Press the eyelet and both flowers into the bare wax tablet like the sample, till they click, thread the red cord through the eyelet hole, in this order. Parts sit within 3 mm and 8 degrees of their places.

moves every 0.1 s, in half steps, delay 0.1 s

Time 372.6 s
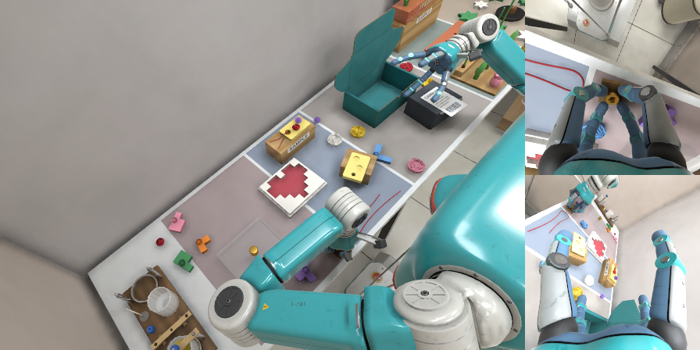C554 R586643418416523450446477581126t500427623i572500623m500572623r428500623e683671413 L529698325500600500531500405023t500519624i518500624m500482624r482500624e473649278

Lt500494499i494500499m500506499r506500499
Lt500494500i498500500m500506500r502500500
Lt500498499i496500498m500504498r504500498
Lt500495497i490500495m500509495r509500495
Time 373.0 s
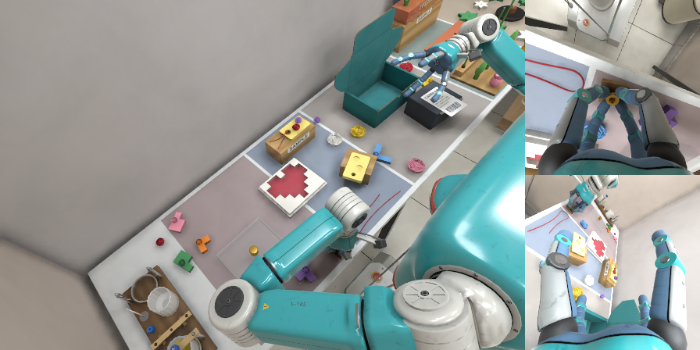C554 R586643418416523450446477581126t500427623i572500623m500572623r428500623e683671413 L529698325500600500531500405015t500515624i515500624m500486624r485500624e473649278

Lm500510494r510500495
Lm500508496
hold
hold
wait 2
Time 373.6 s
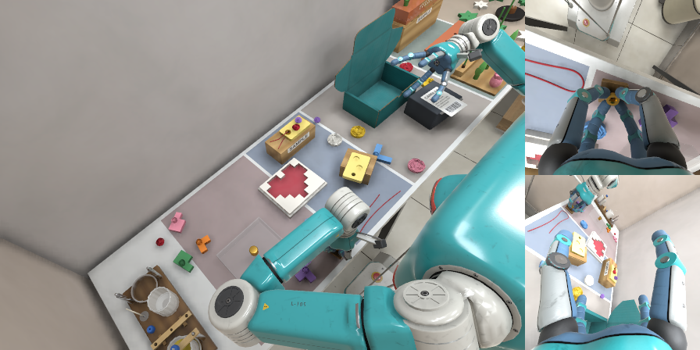C554 R586643418416523450446477581126t500427623i572500623m500572623r428500623e683671413 L529698325500600500531500405014t500515623i514500623m500487623r486500623e473649278

L502496498
hold
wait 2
R500484492507502492500t500508500i492500500m500492500r508500500 L500484498
R499468484513502485500t500512500i488500500m500488500r512500500 L498468502500500502500
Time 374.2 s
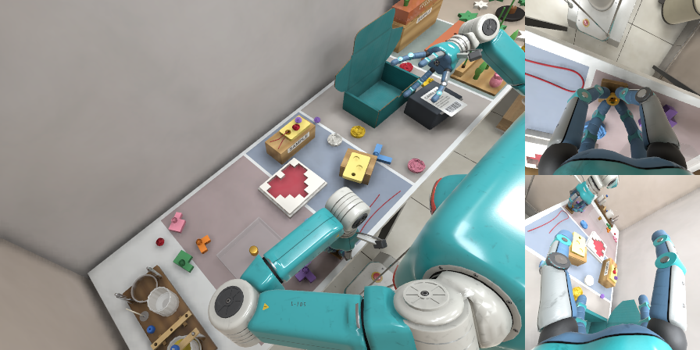C554 R586643418416523450446477581126t500427623i572500623m500572623r428500623e683671413 L529698325500600500531500405014t500515623i514500623m500487623r486500623e473649278

R495456478518504480500t500511500i489500500m500489500r511500500 L488452521505494503500
R491454479521504475500t500509499i490500499m500490499r510500499 L478444540509488502500
R486456483525504472500t500506500i490500500m500490500r510500500 L475440554513480503500
R483458485525504472500t500505500i489500500m500489500r511500500 L481444563515474503500
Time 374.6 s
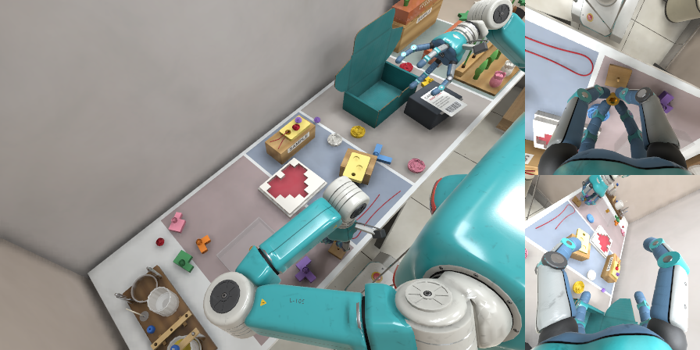C554 R585636414420541456444475579106t500440623i559500624m500559624r441500624e683657422 L526688329499600504535504407014t500515623i514500623m500487623r486500623e472644281

R477458487525506472500t500505500i488500500m500488500r512500500 L488450570513470501500
R474462491523506473500t500506500i489500500m500489500r511500500 L497460572510468498500e507474550
R468464495525506472500t500508500i489500500m500489500r511500500 L508468574509468496500e510470555
R465468497525504474500t500508500i488500500m500488500r512500500 L515476572505468497500e517480562
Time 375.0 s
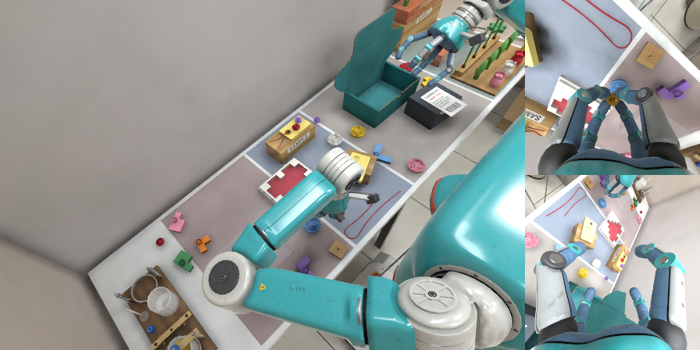C554 R580628411430565469441473576086t500447623i546500623m500546623r454500623e675637433 L523678345496599512555512417014t500515623i514500623m500487623r486500623e473638290

R463472498526504476500t500509500i489500500m500489500r511500500 L526484572503468493500e526494566
R461476500528502476500t500508500i495500500m500495500r505500500 L534492571498468492500
R458478503528500476500t500511500i496500500m500496500r504500500 L543502568494468493500
R456482505528498476500t500504499i493500498m500493498r507500498 L555510566491470494500e549498577
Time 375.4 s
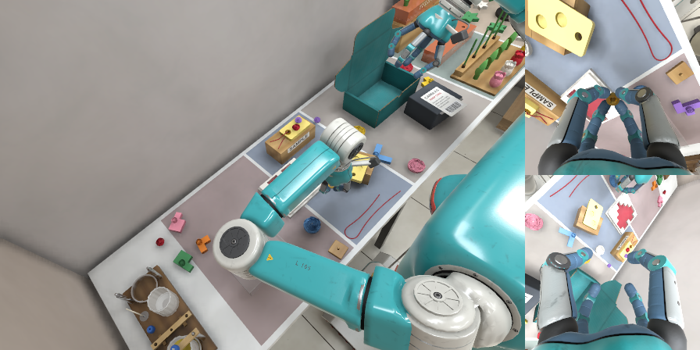C554 R571622412446583488437470572063t500458623i535500624m500535624r465500624e653618439 L529675363498599512576509436014t500515623i514500623m500487623r486500623e481635309

R453488508528496476500t500517495i472500489m500472489r528500489 L563516554487476495500e553486575
R447492509528494478500t500505500i499500500m500499500r501500500e420450489 L564520541487480497500e553492564
R439500513528492480500t500513497i487500496m500487496r513500496e429448484 L553520528491488498500
R432508519528488480500t500496502i514500504m500514504r486500504e432452480 L538514514494496499500
